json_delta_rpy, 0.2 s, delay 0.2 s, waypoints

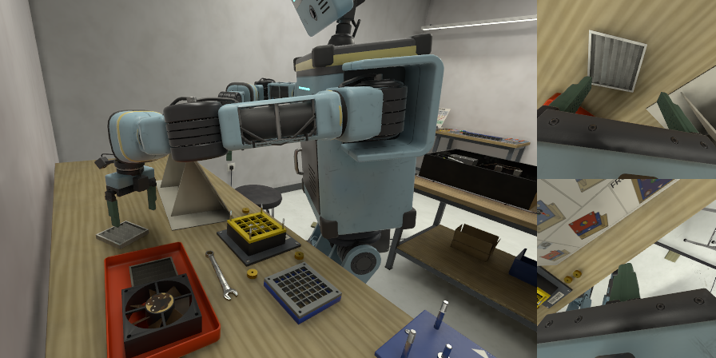R 330 -245 143, -2 7 -100, 11 -99 -7, 0. L 553 92 65, -1 0 -100, -48 -88 0, 104. Base. Camera 249 771 432, -7 -94 -34, -100 5 8

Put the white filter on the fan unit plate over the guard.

{"right": {"position": {"x": -0.4, "y": 0.7, "z": -0.6}, "rotation": {"roll": -0.2, "pitch": -0.1, "yaw": -0.2}}, "left": {"position": {"x": 28.4, "y": 8.6, "z": -22.0}, "rotation": {"roll": 0.0, "pitch": -0.2, "yaw": 0.0}}, "base": {"forward": -0.2, "left": 0.0, "turn_left": 0.0}}
